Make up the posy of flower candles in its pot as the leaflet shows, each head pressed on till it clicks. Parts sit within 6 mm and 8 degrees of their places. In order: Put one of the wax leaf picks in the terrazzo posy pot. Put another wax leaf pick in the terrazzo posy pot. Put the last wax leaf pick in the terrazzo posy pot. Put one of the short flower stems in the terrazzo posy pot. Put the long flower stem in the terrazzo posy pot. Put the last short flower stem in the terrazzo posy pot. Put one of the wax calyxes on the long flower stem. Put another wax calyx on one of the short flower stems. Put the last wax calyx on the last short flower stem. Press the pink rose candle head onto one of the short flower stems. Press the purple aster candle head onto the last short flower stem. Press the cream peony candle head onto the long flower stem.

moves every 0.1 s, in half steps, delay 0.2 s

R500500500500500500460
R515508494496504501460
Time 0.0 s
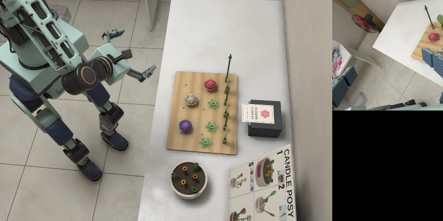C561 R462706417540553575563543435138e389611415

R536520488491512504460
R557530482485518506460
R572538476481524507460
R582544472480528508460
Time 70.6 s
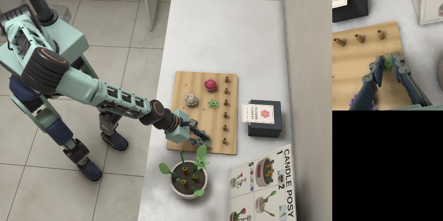C561 R514786374561579499499499400018e414663369

R501490502
R503472501
R497452497
R486436492497500499500
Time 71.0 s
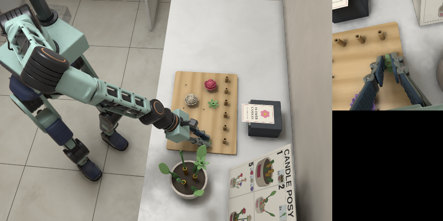C561 R514784374561579499499499400017e414662369

R470426484495502498500
R456420474492504497500e446430515
R445420468492504495500e433432511
R439422466490504495500e425438510
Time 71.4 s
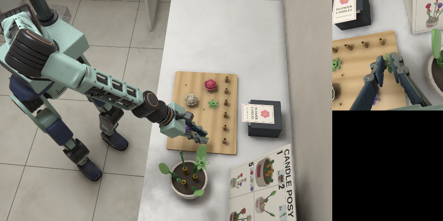C561 R510770371562578496498496400017e409651373

R434424463487504494500e418444510
R432432462487506494500
R428438459487506494500
R428448457487506494500
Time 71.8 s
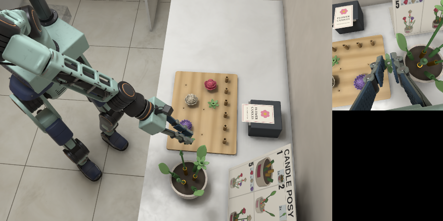C561 R498755364565575488495489401017e393637375

R433458460488504492500
R442466467489504494500
R461480477492504497500
R484492491
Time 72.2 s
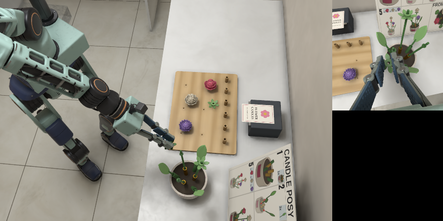C561 R481742355568569477489479403017e374630377

hold
hold
R516500498
R532498494
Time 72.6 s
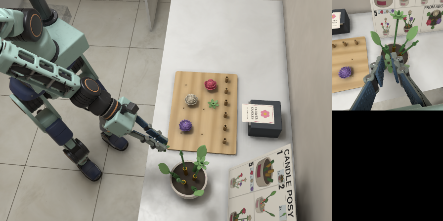C561 R478740353569568475488476404017e368629378

R544498491
R547498494
R545498493
R536500494499502498500
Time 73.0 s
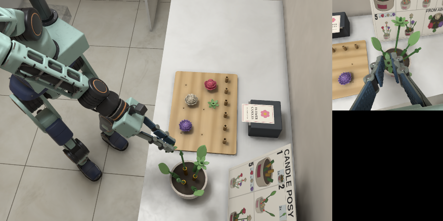C561 R483739352569568475488477404017e374629378

R522502496
R507506497
R501510497
R501512497
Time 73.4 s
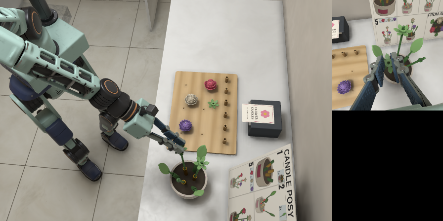C561 R491740351569568474487476404017e381630378

R503516497
R500518496
R502520495
R502520495
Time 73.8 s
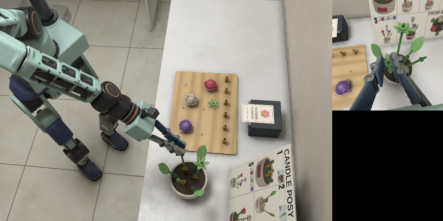C561 R492743350569568474487476404017e381633375

R501514497
hold
hold
hold
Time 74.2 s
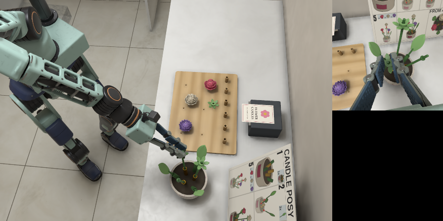C561 R492746349569568474487476404017e382636372

R500502500501500502517
hold
R502502499500500500500
hold
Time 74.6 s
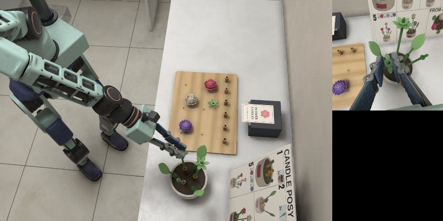C561 R492746349569568474487477404023e382636373

hold
hold
R489488504
R476476509
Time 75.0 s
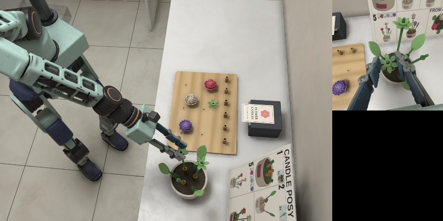C561 R492746349569568474487477404035e382636372

R468466521
R472468532502502499500
R499490552504504500500
R528516571507506502500
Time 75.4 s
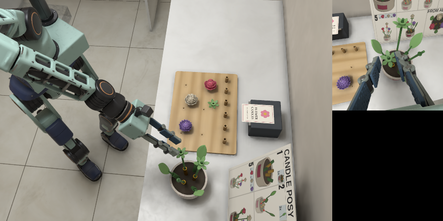C561 R487741352569568474487477404034e377632376

R547532581509506501500
R549536582508506499500
R547538581508508499500
R545540577508508499500
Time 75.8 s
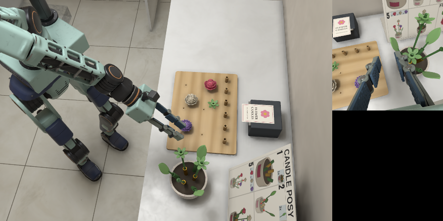C561 R493744367568569475483482403034e384630379

R546544579508508499500e576536502
R545544577508508499500e577540504
R543546578508506499500
R541548576508506499500
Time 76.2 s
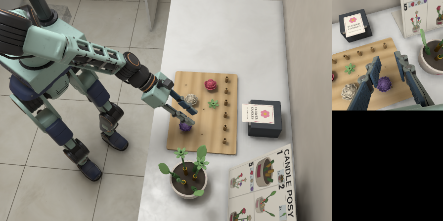C561 R502754385566570475477488404034e400637378

R538550575508508499500
R540550575508508499500
R537550572508508499500
R535546568507506497500
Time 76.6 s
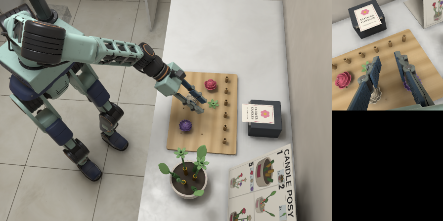C561 R511764401565572475471494405035e416649379

R529538557506506498500
R522530545506504498500
R511516523
R503504507
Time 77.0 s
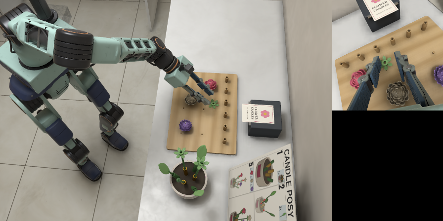C561 R518774415565572475466498406034e429661384

R500500500500500500500
hold
R502502499
R507514497
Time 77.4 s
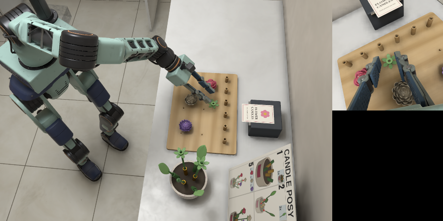C561 R518775417565572476466499406034e432663385

R514530497
R516538498
R516538496
R513530495
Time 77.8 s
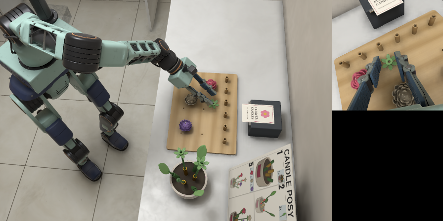C561 R520779416565572476466499406034e433666385

R511524496
R506514498
hold
hold
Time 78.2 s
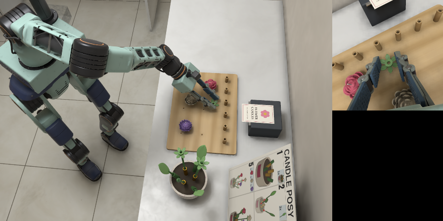C561 R523785416565572476465499406034e436673386

hold
R500500500500500500478
hold
hold
hold
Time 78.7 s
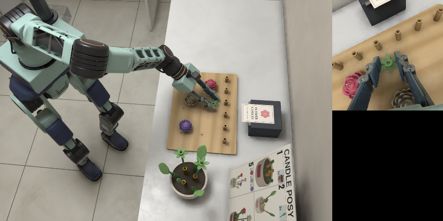C561 R523786416565572476466499406034e436673385

hold
hold
R500496500
R500480500
R500462500
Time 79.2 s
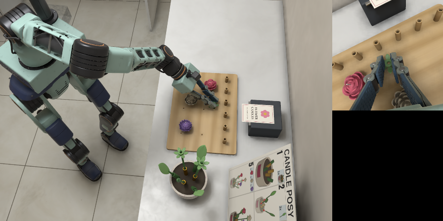C561 R523786416565572476466499406017e436673385

R495446493502502499500
R491436482502506499500
R478432461504512500500
R469432441504518499500
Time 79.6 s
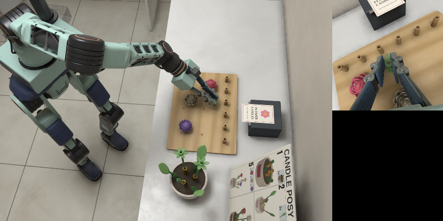C561 R523780416565572476465500406017e434667385

R462434429506522498500
R458436426506524498500
R458436426506524498500
R460436425506524498500e436446491
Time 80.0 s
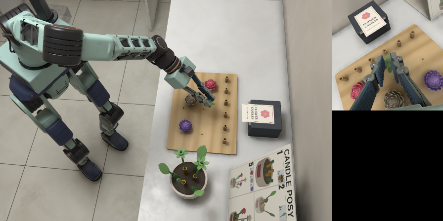C561 R517763404563572470454503411017e423654382

R459440424507524497500e435450493
R456446421507526497500e435452499
R455450419507526497500e439456502
R456454416506526500500e441462504
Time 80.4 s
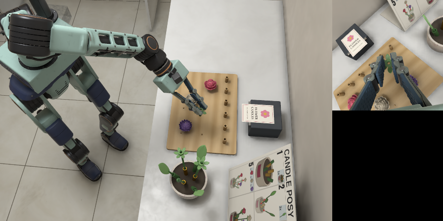C561 R508750387558573463439509421017e409641380

R455462412508524499500
R454472409508526499500
R453480407509526496500
R454488409509526496500
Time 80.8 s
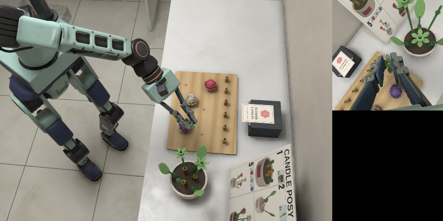C561 R500741372552574458427513433017e396633380

R454494409510524498500e463500487
R458498413508522499500e468504485
R465500426506520498500e476506488
R472498444504516499500e481504490
